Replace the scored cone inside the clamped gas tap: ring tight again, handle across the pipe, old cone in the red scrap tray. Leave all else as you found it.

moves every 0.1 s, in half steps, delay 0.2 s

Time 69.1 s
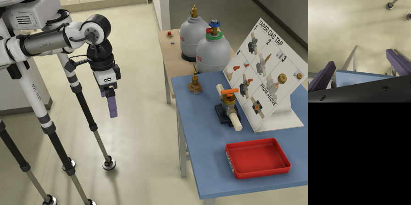C540 R452632403495599490462507592110e368592423

hold
B505499500
B517496500
B533492500
B546488500
B553487500
B551487500
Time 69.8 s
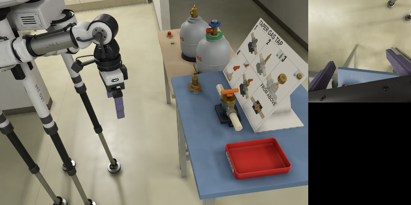C540 R460632400495599490462508592110e374592421

B543489500
B530493500
hold
hold
hold
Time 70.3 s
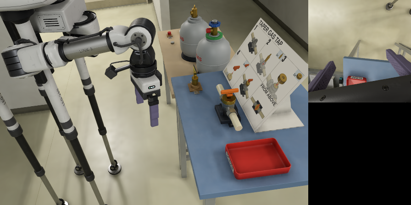C540 R482633392494599490462507592110e396592413

hold
hold
hold
hold
R519504516502480499500
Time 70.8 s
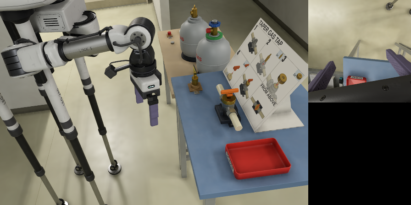C540 R481633393495599490462507592110e396592413

R542508536502456496500
R566512556501434494500e534520486
R577514566503420493500e545526484
R586516574501410494500e556528483
R587516576500408493500e560528485
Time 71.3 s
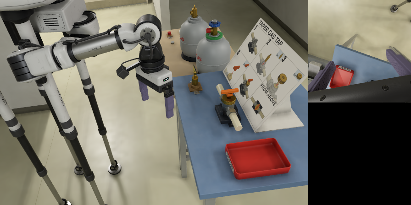C540 R490634401501600490433508574110e401595411

R587516576496408491500e561532487
R587514576495408489490e566530490
R587514576490410490500e569528494
R587516576485410489475e569524498
R587516576481410486500e570520503
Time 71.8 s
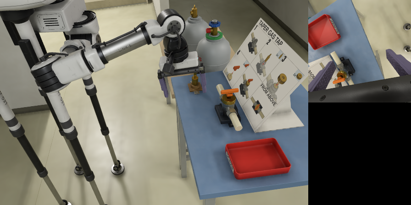C540 R513638420515599495401515501110e416603407

R588514575479412488460e572520506
R588514575478412486500e573516510
R586516574478412486471e570518513
R578520567478412486500e562524513
R574526558478414486494e554532511
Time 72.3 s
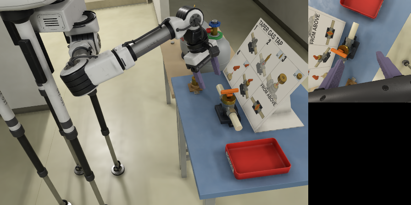C540 R535642440530595496433518428063e435608408

R570542549478420486500e550536512
R566554542479430488500e545536512
R550554526482448488500
R531548513486464490500
R514530503492482496500
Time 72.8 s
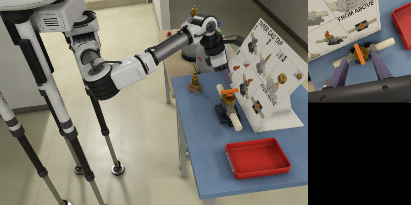C540 R554652454540591503497505400050e450615411

hold
R500500500500500500500
hold
hold
hold
R497518499500498500500
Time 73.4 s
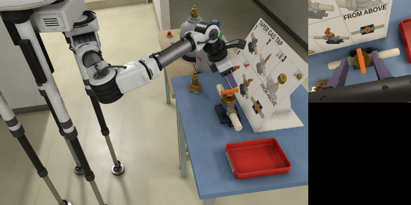C540 R556657454543590504509500400050e452619412

R494536499500498500491
R494550499
R496550501500500500482
R498546501e493522497
R500538500e493516497
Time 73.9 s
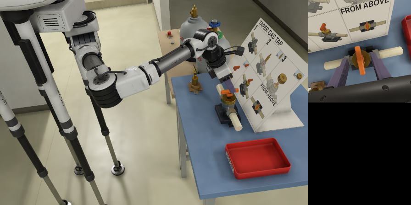C540 R555664454543590504510500401040e451623411

R500522500e497506495
hold
hold
R499498498500500500468
hold
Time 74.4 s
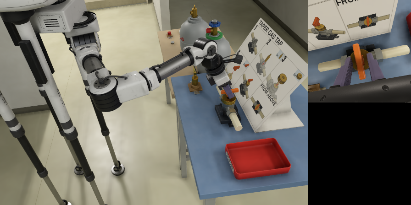C540 R555671455543590504510500401032e450626411

hold
hold
hold
hold
hold
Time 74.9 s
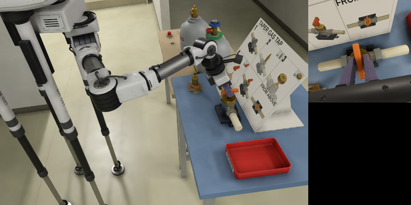C540 R555671454543590504510500401017e450626411

hold
R500478500
R498458501
R484450509
R464462518
R436482527e461488486
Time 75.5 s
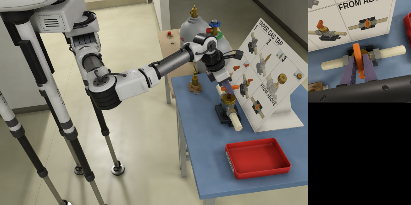C540 R555665455543590504510500401016e450624411

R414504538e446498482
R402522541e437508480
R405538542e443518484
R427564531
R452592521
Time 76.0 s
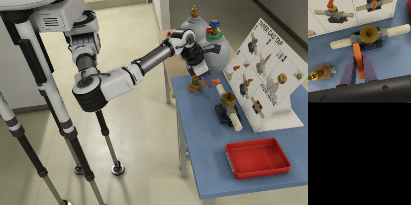C540 R535664463543590504510500400016e440623408

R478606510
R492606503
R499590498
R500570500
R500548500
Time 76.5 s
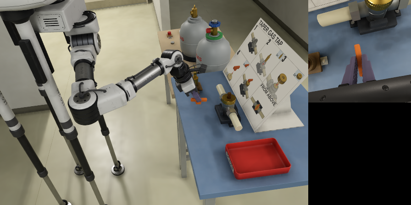C540 R527685467543590505510500401011e432635407

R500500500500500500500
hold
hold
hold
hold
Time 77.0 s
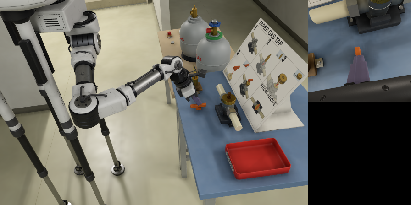C540 R527691467545589505510500401000e431638407

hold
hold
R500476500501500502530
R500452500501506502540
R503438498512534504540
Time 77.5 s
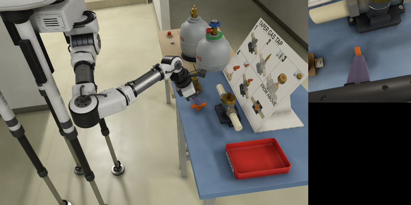C540 R527691467544590505510500401000e431638407

R508444497526564509540
R513452494535590512535
R513460494536602514526e547498511
R513462494539606514500e545498512
R513462494539606514505e538498510
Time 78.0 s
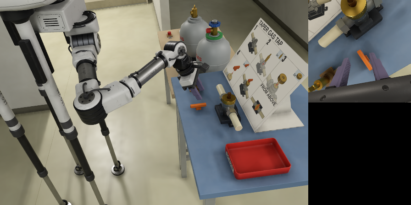C540 R529678466540592502471515406042e436636408

R517468493539608514500e541502513
R521472492539608514503e538500513
R525476490534610510500
R527480486526610509500
R530484487518612509500
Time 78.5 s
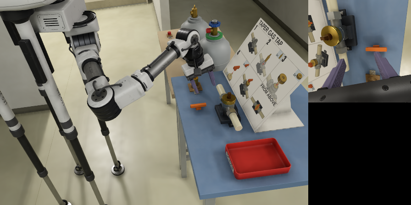C540 R533669464527596502404527488062e447635411

R531488486516614509504e543476516
R535492483515614507500e539446514
R536492482513614508500e537442515
R537494484514614510500e541460520
R539496485516614509504
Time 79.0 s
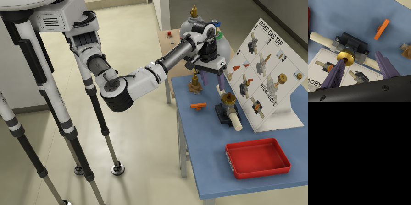C540 R541665460517598494439515578066e457630415

R537500484515614507500
R534498486513614508500
R528506491513614508500
R524512493511614505500
R517518493507614503500
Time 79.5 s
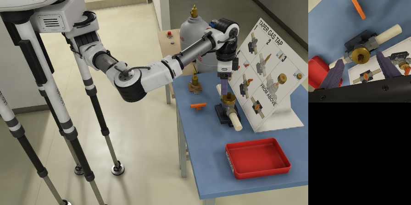C540 R551664456502600497534503594070e469627421

R513520494503614501503e498462497
R508524497500616500500e493456493
R502524496499616498500e494484495
R500532500500614500500e496518498
R502530499499614498500e496518498
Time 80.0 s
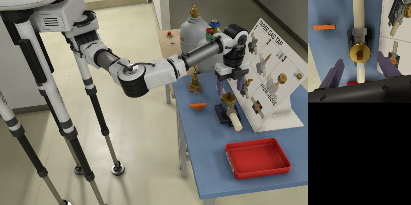C540 R554669455499600500598501520070e472624423

R500526500499604498500e500520500
R500524500500588500493e497518499
R500528500500558500500
R500528500500528500460
R500520500500508500460
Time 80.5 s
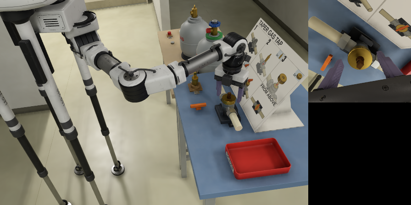C540 R554676455499600500581501441073e471629423

R500506500500500500460
R498502501500498500460
R498502501500498500490
R498502501500498500490
R498502501500498500490
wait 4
R498502501500452500500
R500502500500404500500e499492498
R500502500500378500500
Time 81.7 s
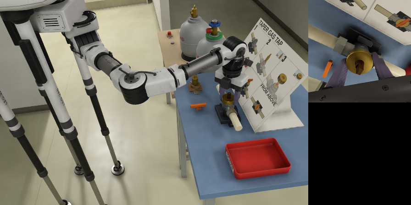C540 R554680454499600500572501431051e471631423

R500502500500376500500
R500502500500378500500e499492498
R501502502500380500500
R501502502500380500500
R500502500500380500500e503494501
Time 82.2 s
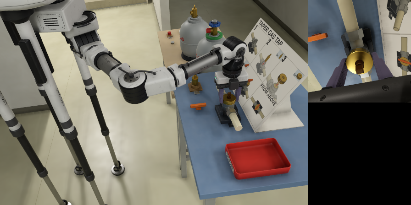C540 R554680454499600500598501519051e471629423

R500502500500380500500
R500502500500380500500e499492498
R501502502498380501500
R501502502498380501500
R500502500500380500500e500498500
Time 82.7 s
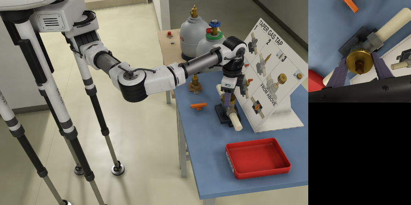C540 R554680454499600500531500595051e470628423

R502502499500380500500
R502502499498380501500e500490500
R503502501500380500500
R501502502500380500500e500496500
R500502500499380498500
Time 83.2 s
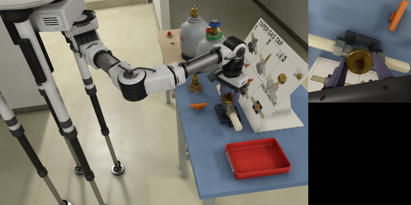C540 R554679454499600501432499573051e471627423

R502502499499380498500e503494501
R502502499500380500500
R503504501500380500500e500494500
R503504501499380498500
R503504501499380498500
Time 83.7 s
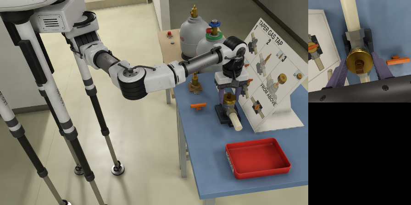C540 R554679454499600500403499476051e471626423

R502504499500380500500e500500500
R502504499500382500500
R503504501500386500512e500494500
R503504501500412500500
R503504501500444500500
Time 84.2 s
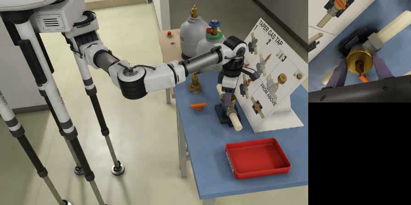C540 R554679454499600500464500407051e471626423

R500502500500484500500
R500498500500520500500
R500498500500564500500e500496500
R500498500500598500500
R500498500499616498500
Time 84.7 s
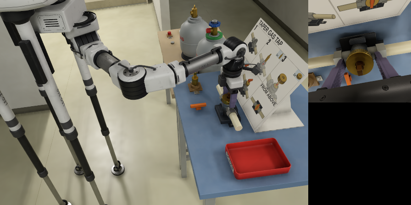C540 R555680455499600500515500401063e471626423

R500500500499618498500e496502498
R500500500500618500500
R500500500500620500500e500496500
R500500500500620500500
R500500500500620500500
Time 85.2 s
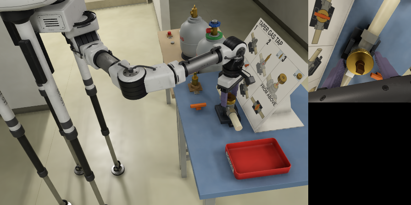C540 R555680454499600500425499434063e471626423

R500498500502620499500e500504500
R500500500500620500500
R500500500500618500500e500496500
R498502501500618500500
R500498500500620500500
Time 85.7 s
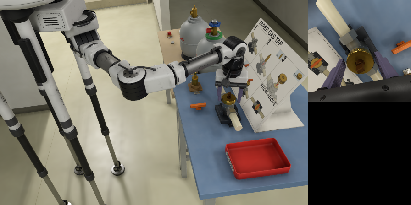C540 R555679454499600500406499534063e471626423

R500498500500620500500e497504499
R500500500500620500500
R500500500500618500500e500500500
R500502500502618499500
R500500500500620500500e500500500
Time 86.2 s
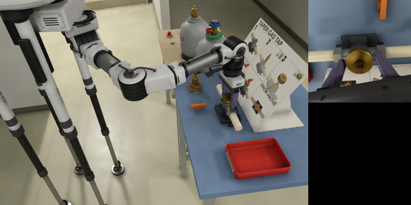C540 R555679454499600500484500599063e471627423

R500498500500620500500
R500498500500620500500e500500500
R500500500502620499500
R500500500500620500500
R500500500500618500500e501506502
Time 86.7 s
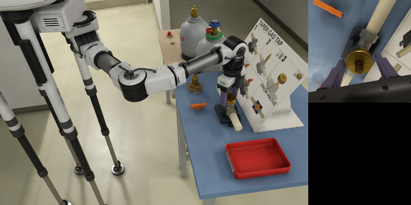C540 R555679455499600500578501562063e471628423

R500500500500618500500
R500500500500620500500e500498500
R500500500500614500460
R500498500499588498460
R500500500500556500460
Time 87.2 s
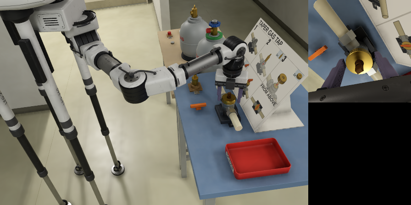C540 R555679454499600500593501462063e471630423

R500500500500526500500
R500500500500510500500
R500500500500502500460
R500500500500500500490
R500500500500498500490
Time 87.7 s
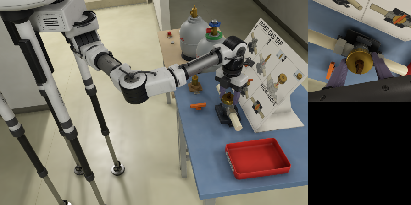C540 R555679455499600500566501425051e471631423

R500500500500500500490
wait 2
R500500500500452500500e499490498
R500500500500404500500
R500500500500380500500
R502500499500378500500e496494498
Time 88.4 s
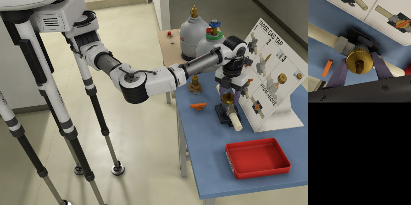C540 R555679455499600500580501441051e471630423

R502500499500378500500
R502500499500378500500e499488498
R502500499500378500500
R502500499500378500500
R502500499500378500500e500494500
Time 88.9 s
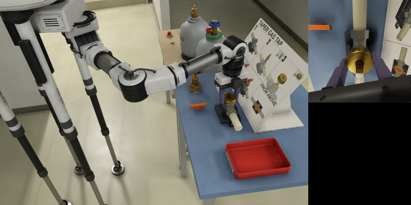C540 R554679455499600500590501543051e471628423

R502500499500378500500
R503500501500378500500e500490500
R503500501500380500500
R503500501500380500500
R503500501500378500500e500494500
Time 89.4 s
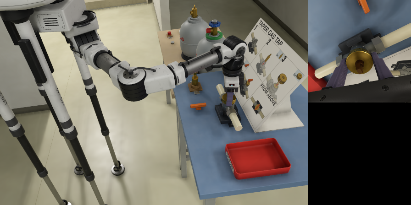C540 R554679454499600500505500600051e471627423

R503500501500378500500
R503500501500378500500
R503500501500378500500e500494500
R503500501500378500500
R501500502500378500500
